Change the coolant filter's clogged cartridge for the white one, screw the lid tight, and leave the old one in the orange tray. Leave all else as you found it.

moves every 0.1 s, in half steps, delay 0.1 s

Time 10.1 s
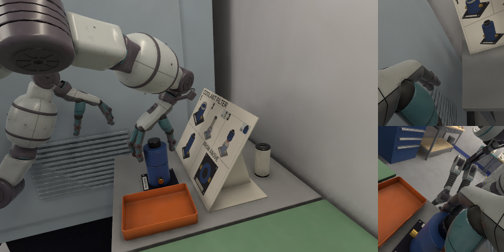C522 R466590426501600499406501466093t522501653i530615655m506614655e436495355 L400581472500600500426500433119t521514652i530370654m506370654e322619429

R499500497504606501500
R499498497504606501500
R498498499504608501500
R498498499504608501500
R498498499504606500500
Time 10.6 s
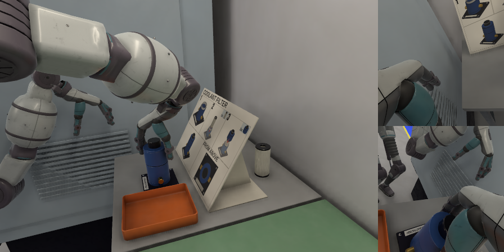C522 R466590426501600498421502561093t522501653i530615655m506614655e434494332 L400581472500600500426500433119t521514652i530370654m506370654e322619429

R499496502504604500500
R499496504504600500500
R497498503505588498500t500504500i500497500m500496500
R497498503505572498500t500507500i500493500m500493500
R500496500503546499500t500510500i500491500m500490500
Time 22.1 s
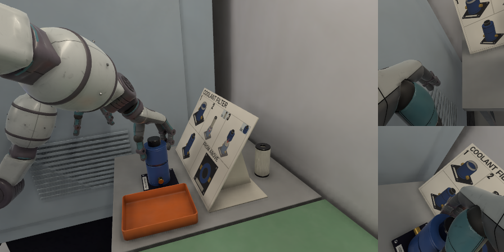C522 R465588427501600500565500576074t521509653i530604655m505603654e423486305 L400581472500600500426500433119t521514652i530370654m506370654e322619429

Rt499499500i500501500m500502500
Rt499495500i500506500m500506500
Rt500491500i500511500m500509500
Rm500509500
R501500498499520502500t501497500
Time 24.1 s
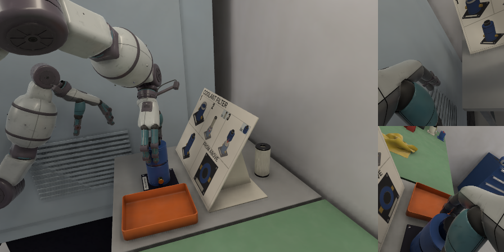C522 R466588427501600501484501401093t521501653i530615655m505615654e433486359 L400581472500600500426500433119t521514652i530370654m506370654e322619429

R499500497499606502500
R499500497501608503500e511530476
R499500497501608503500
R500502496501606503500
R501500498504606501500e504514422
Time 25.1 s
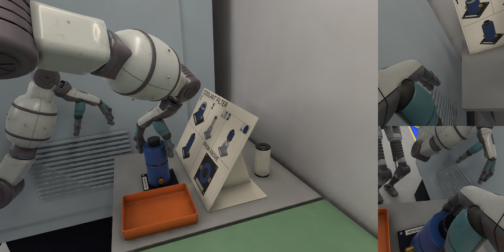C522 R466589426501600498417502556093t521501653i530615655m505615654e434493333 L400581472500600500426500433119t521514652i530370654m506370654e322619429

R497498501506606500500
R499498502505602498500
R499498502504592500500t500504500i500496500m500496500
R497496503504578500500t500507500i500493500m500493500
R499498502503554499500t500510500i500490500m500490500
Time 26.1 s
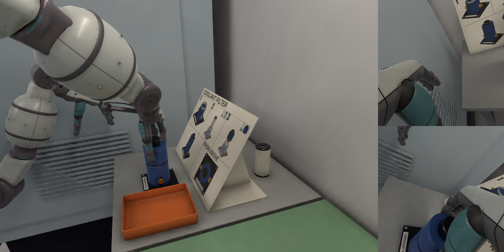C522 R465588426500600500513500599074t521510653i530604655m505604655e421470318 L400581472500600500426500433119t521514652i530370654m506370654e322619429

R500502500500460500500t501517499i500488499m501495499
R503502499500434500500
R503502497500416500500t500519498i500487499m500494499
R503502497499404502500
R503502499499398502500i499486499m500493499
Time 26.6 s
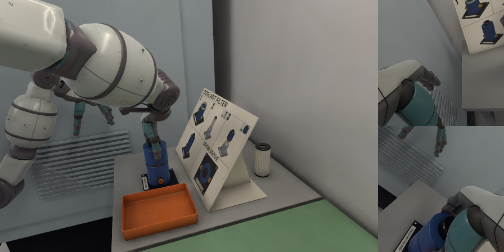C522 R465588426501600500460500592071t522513653i530604654m506604654e427486315 L400581472500600500426500432119t521514652i530370654m506370654e322619429

R503502499497394501500i500485499e533532594
R503500499498392499500
R503500499497392501500
R502500501496392500500
R502500501494392498500e506498603
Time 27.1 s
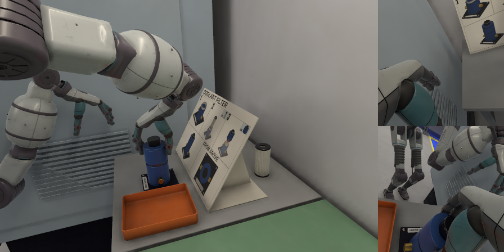C522 R466588426500600502401499516071t520513653i530604654m505604654e435494338 L400581472500600500426500433119t521514652i530370654m506370654e322619429

R502500501496392499500
R504500501496392499500
R502500501497392497500e493482553
R502498501497400497500
R502498501497416497500
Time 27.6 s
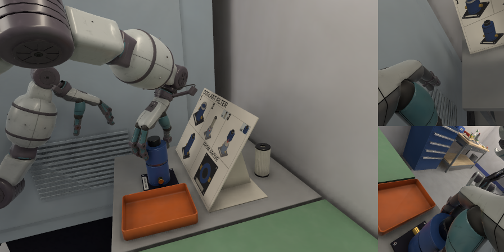C522 R466588426499600502433500425071t520512653i530603654m505603654e435492358 L400581472500600500426500433119t521514652i530370654m506370654e322619429

R501496503497440497500
R502494501499470497500t503518499
R500492500
R500494500
hold
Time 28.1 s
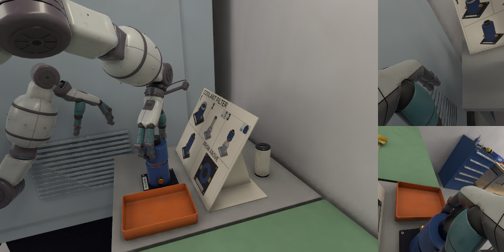C522 R467587426500600501465500406071t522512653i531603654m506603654e433488360 L400581472500600500426500433119t521514652i530370654m506370654e322619429

hold
R499476502
R499454502500506500500e497486492
R496436505500518500500e495482492
R492436510500530500500e494482500
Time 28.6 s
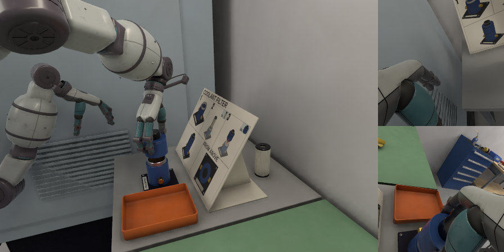C522 R466581427500600500461500408071t522512653i531603654m506603654e433486360 L400581472500600500426500433119t521514652i530370654m506370654e322619429

R484452530500534500500e495488519
R475472550500536500500e496496533
R469488561499536502500
R468498563499536502500
R468500563500536500500
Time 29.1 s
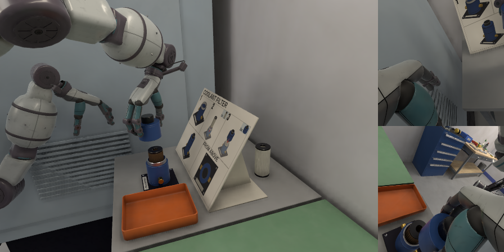C522 R460572438500600500433500425071t522512653i531603654m506603654e431483365 L400581472500600500426500432119t521514652i530370654m506370654e322619429

R469500561502536501500e501516530
R469504561502536501500e507532520
R469514559502536501500e513544518
R475530550502536501500e512544509
R479546539502536501500e512542507
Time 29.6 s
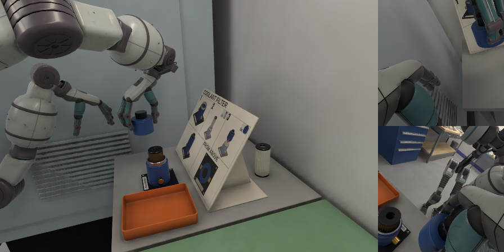C522 R452574454501600499412500452071t522512653i531603654m506603654e432489374 L400581472500600500426500433119t521514652i530370654m506370654e322619429

R486558525502536501500e512540496
R494566511502536501500
R497572501502538501500
R501570498504538500500
R503570497504536500500
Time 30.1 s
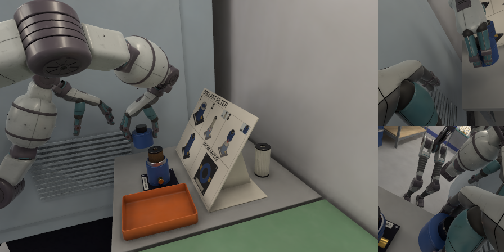C522 R449591459500600499401500485071t522512653i531603654m506603654e435499373 L400581472500600500426500433119t521514652i530370654m506370654e322619429

R501570496502534501500
R501568498502530501500
R501564498503524499500t500514499i499490499m500496499e509532482
R501548498503514499500t500505500i500497500m500498500e506528485
R499532497t500499500i500501500m500501500
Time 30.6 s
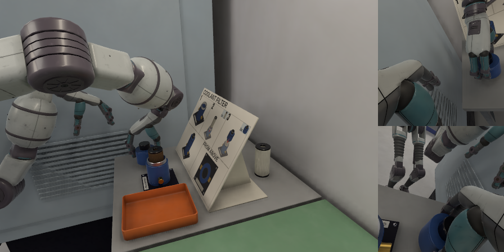C522 R449609459500600499401500512071t522511653i530603654m506603654e437507369 L400581472500600500426500433119t521514652i530370654m506370654e322619429

R500512500
R500504500i500501500m500501500
Rt500499500i500501500m500501500
Rt500498500i500503500m500503500
Rt500494500i500506500m500507500
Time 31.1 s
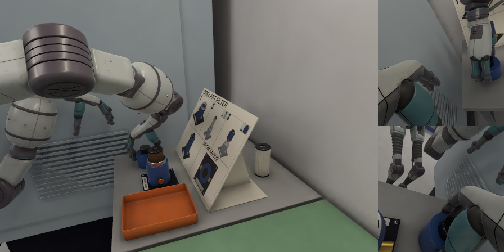C522 R449611459500600500401500513076t522509653i531605654m506604654e437510368 L400581472500600500426500433119t521514652i530370654m506370654e322619429

Rt500492500i500509500m500509500
Rt500491500i499509500m500510500
R501490498t500495500
R500466500
R500438500500502500500t500506500i500495500m500495500
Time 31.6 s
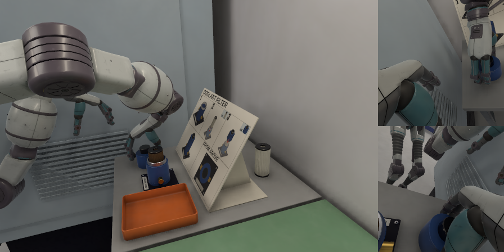C522 R449610459500600500401500513097t522499653i530616655m505617654e437509368 L400581472500600500426500433119t521514652i530370654m506370654e322619429

R500412500500506500500t500510500i500492500m500491500
R499398497499514502500t500503500i500495500m500495500e496456466
R501392496499520502500t500507500i500496500m500498500
R510408478500524500500t500501500i500499500m500499500
R526436448500526500500t500504500i500496500m500495500
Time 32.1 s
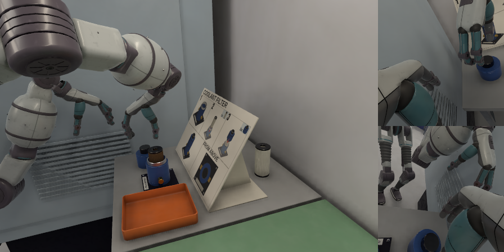C522 R450585458500600500403500525081t522508653i530609655m505610654e436498361 L400581472500600500426500433119t521514652i530370654m506370654e322619429

R539464419499528502500t500506500i500495500m500497500e497488407
R547486404501528503500t500501500i500499500m500499500e498506399
R550502401501526503500t500501500i500499500m500499500e494512402
R549508405500526500500e490510408
R539522420498524499500e490518424
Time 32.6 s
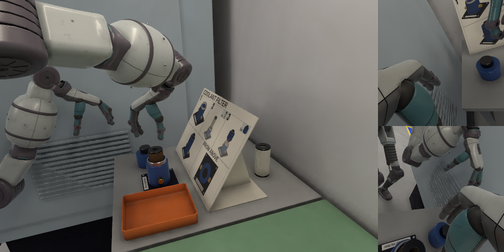C522 R461578435500600501413500548075t522511653i530606655m506606654e434494336 L400581471500600500426500433119t521514652i530370654m506370654e322619429

R523550451500522500500e496522454
R510566478500516500500t500503500i500497500m500497500e503524482
R504558495t500506500i500493500m500494500e505522498
R502538501t500509500i500491500m500491500
Rt500511500i500490500m500489500
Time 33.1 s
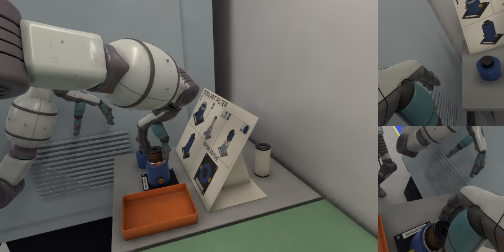C522 R466591426500600500420500560065t522515653i530600655m506601655e434500325 L400581472500600500426500433119t521514652i530370654m506370654e322619429

Rt499510500i500489500m500489500
R498498499500500500500t499509500i500489500m500489500
Rt500509500i500489500m500500499
Rt500501500i500499500m501498499
Rt501505498i500495498m501496498
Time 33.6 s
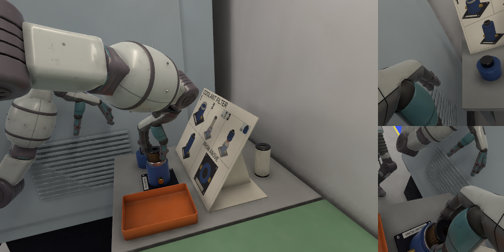C522 R465592426500600500420500561043t521527654i530589655m505592655e434500325 L400581472500600500426500433119t521514652i530370654m506370654e322619429

Rt501514497i500489497m500493499
Rt502521495i500483496m500492498
R500490500t502519496i500482496
R501470498t502520495i500480495m500492498
R502446501
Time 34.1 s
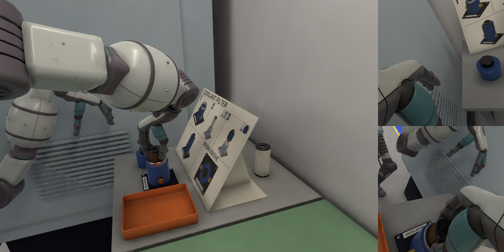C522 R466591426500600500420500560039t521529653i530588655m506587654e434500325 L400581472500600500426500433119t521514652i530370654m506370654e322619429

R500426500i499482496
R499418497500502500500e490470488
R500414496500506500500t502519496i499484497m501495499e488474481
R503428475500510500500t502522495i499483496e484484462
R506456438500518500500e477498430
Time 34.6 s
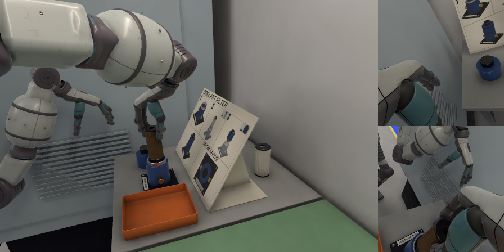C522 R466570425500600501422500563038t521528653i530588655m506586654e431493321 L400581472500600500426500433119t521514652i530370654m506370654e322619429

R508482405499522502500m500494498e470516403
R509494392499524502500e465530395
R508504394499524502500e460542395
R508514398500524500500e458550401
R509530409500524500500e462556415
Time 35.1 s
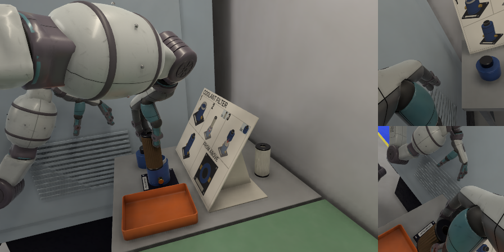C522 R468567399500600501437500578038t521528653i530588655m505586654e423498296 L400581471500600500426500433119t521514652i530370654m506370654e322619429

R505558429499522502500e469560435
R502572454497520501500
R503564480498516499500
R501542496500510500500
R499520502
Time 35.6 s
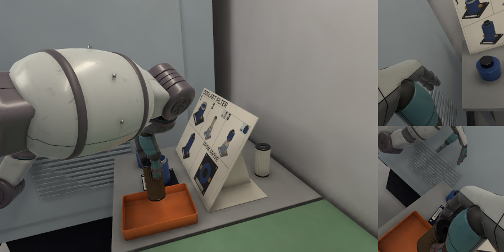C522 R470582386500600500453500588038t521528653i530588655m505586654e415512280 L400581472500600500426500433119t521514652i530370654m506370654e322619429

hold
hold
hold
R500516500
R500536500
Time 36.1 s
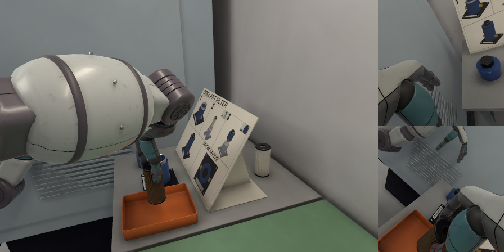C522 R470584386500600500453500588038t521528653i530588655m505586654e415512280 L400581472500600500426500433119t521514652i530370654m506370654e322619429

R500548500
R501550498t502516497i500487497m501496499
R500540500t501506499i500496499m500498499
R498526499t500499500i500501500m500501500
R498512499
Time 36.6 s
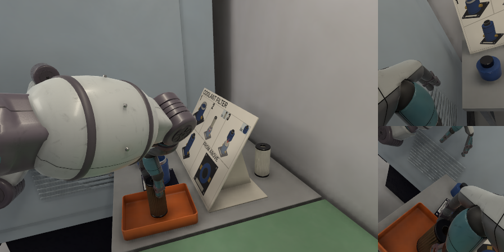C522 R470596386500600500453500588040t521527653i530588655m506587654e417513282 L400581472500600500426500433119t521514652i530370654m506370654e322619429

Ri500501500m500501500
Rt500499500m500501500
Rt500498500i500503500m500503500
Rt500493500i500508500m500508500
Rt500491500i500509500m500511500
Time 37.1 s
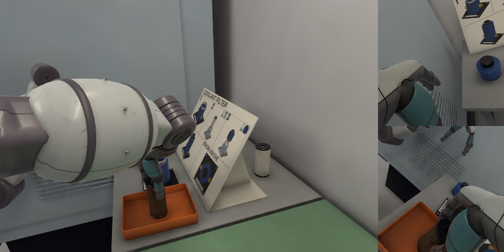C522 R470597386500600500453500588046t521525653i530591655m505590654e417513282 L400581472500600500426500433119t521514652i530370654m506370654e322619429

Rt501489500i500510499m500511500
Rt501490500i500509499m500509500
Rt500494500i500506500
Rt500497500
hold
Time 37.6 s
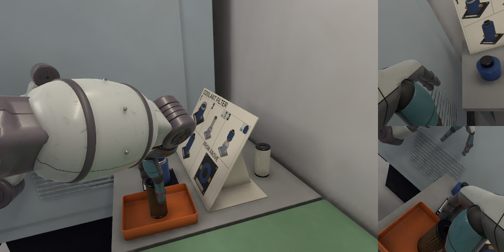C522 R470597386500600500453500588074t521511653i530606655m505604654e417513282 L400581472500600500426500433119t521514652i530370654m506370654e322619429

R500492500
R500480500
R500462500500502500500
R501444503500504500500
R506426507500508500500
R517414511500512500500e498488499
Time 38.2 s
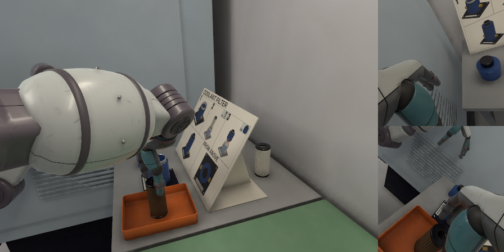C522 R470589386500600500455500589074t521511653i530606655m505605654e416513280 L400581472500600500426500433119t521514652i530370654m506370654e322619429

R531412520500514500500e508480514
R544420531499516502500
R554426539500516500500
R557428541498516499500
R557428541500516500500
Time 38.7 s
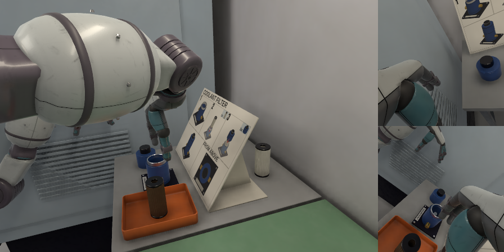C522 R479566392500600500467500594074t521511653i530606655m505605654e418505286 L400581472500600500426500433119t521514652i530370654m506370654e322619429

R558428539501516498500
R558430539501516498500
R556432538501516498500
R549442534501514498500e515468551
R538456525499512497500e509476538
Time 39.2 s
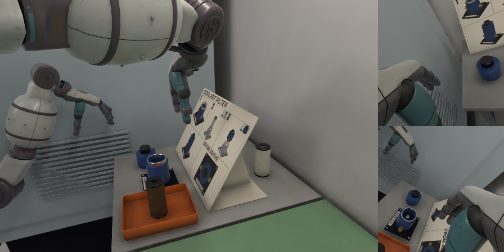C522 R494547403499600500481500598074t521511653i530606655m505605654e423491301 L400581472500600500426500433119t521514652i530370654m506370654e322619429

R522474515e504486523
R509486505501502498500
hold
hold
R498502499500500500500
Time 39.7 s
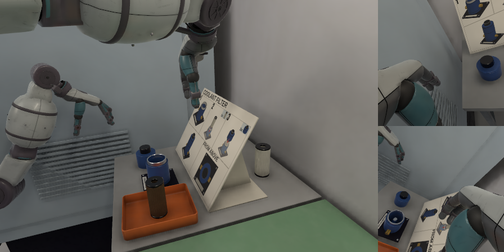C522 R500540407500600500487500599074t521511653i530606655m505605654e425487307 L400581472500600500426500433119t521514652i530370654m506370654e322619429

B503499500
B511494500
B523488500
B536482500
R514512503 B545477500
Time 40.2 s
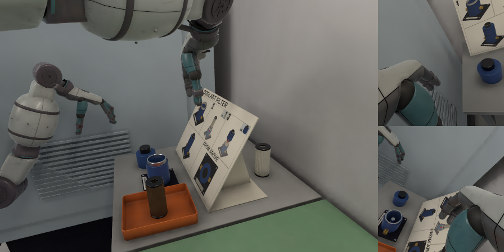C522 R503539408501600500487500599074t521511653i530606655m505605654e429487308 L404580473501600500426501433119t521514652i530370654m506370654e327619430

B551473500
B554472500
B554472500
B551474500
B544477500
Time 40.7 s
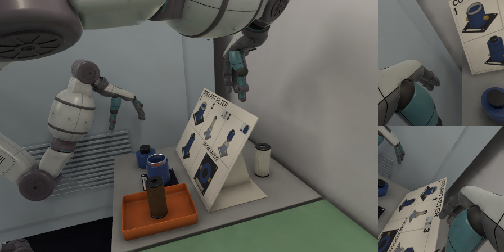C522 R535541417500600500487500599074t521511653i530606655m505605654e459487316 L435581481500600500426500433119t521514652i530370654m506370654e357619438

B535482500
B525488500
B513494500
hold
hold
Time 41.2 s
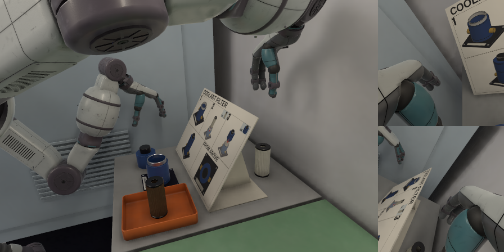C522 R554541422500600500487500599074t521511653i530606655m505605654e478487322 L454581487499600500426499433119t521514652i530370654m506370654e376619444

hold
hold
hold
hold
hold
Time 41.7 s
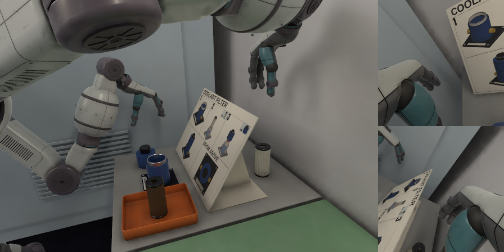C522 R553541422500600500487500599074t521511653i530606655m505605654e477487322 L453581486500600500426500433119t521514652i530370654m506370654e375619443

hold
hold
R502504501
R505520508500494500500
R508540518500486500500
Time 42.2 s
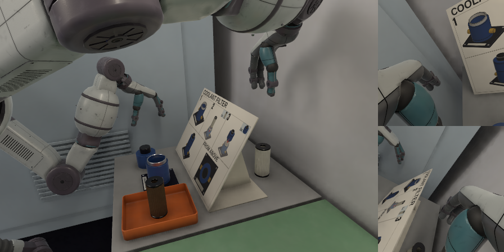C522 R553541422500600500487500599074t521511653i530606655m505605654e478487322 L453581486500600500426500433119t521514652i530370654m506370654e376619443

R512566526500478500500
R515586529500474500500
R512598524498472499500
R507598515498472499500e528544549
R502598505500474500500
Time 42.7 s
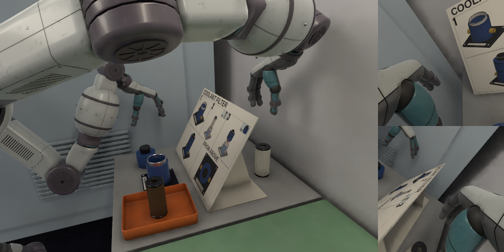C522 R556559428500600500467500594074t521511653i530606655m505605654e484493334 L453581487500600500426500432119t521514652i530370654m506370654e376619444

R501594498500478500500
R501574498500488500500
R500552500500496500500
R500526500
R498508499
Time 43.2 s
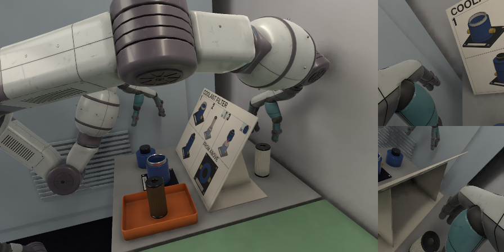C522 R556581429500600500452500588074t521511653i530606655m505605654e488503341 L453581486500600500426500433119t521514652i530370654m506370654e376619444

hold
R500500500
R502502501
R501516503
R499534502
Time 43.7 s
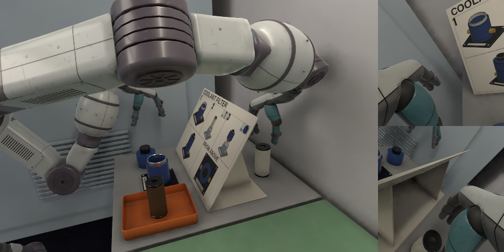C522 R556582429500600500452500588074t521511653i530606655m505605654e488503341 L453581486500600500426500433119t521514652i530370654m506370654e376619444

R500552500
R501558498t500503500i500498500m500499501e505526504
R500550500t500507500i500495500m500495501e505524504
R500536500t500510500i500492500m500492500e502518501
R500518500t500511500i500490500m500490500
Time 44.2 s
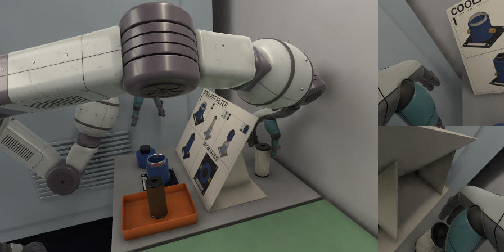C522 R556595429499600500453500588069t521513653i530603655m505603655e489508343 L453581486500600500426500433119t521514652i530370654m506370654e376619443

Rt500510500i500489500m500489500
Rt500509500i500489500m500489500
Rt500509500i500489500m500489500
Rt500501500i500497500m500497500
Rt501506499i500495499m501500499
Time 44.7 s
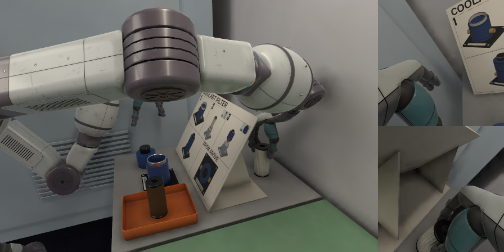C522 R556597429500600500452500588041t521526653i530589655m505586655e489509343 L453581486500600500426500433119t521514652i530370654m506370654e376619443

R500502500t501515496i499490497m501498498
Rt502522495i499486496m500495498
R500496500
R500478500t502523495i500483496m500492498
R500454500
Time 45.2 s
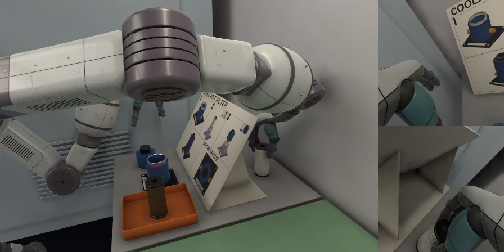C522 R556597429500600500452500588039t521528653i530588654m505586654e489509343 L453581486500600500426500433119t521514652i530370654m506370654e376619443

R499426502
R497406501
R499396502e489462489
R500396500e490466492
R501398498e492464499
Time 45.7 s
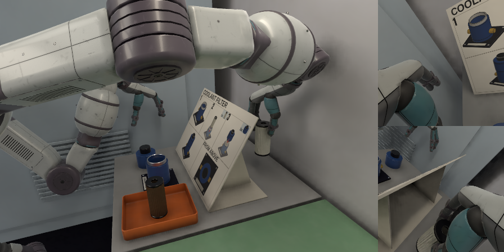C522 R556574429500600500452500588038t521528653i531588655m505585654e487501340 L453581486500600500426500433119t521514652i530370654m506370654e376619443

R500398500e490460503
R499396502e490462505
R499394502e492464510
R494398498
R486400497
